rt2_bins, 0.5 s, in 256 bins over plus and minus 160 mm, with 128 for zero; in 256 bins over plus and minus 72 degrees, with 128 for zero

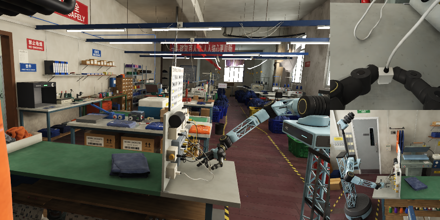R 604 -215 49, 50 73 -46, 85 -51 10, 16, tips 0 -20 175, 30 104 172, 0 19 177, -30 97 175. Base. Camera 876 1412 702, 4 -99 -15, -100 -5 3

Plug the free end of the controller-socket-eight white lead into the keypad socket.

0 123 127 132 126 130 121 254 128 128 128 128 121 131 128 128 128 128 127 129 128 128 128
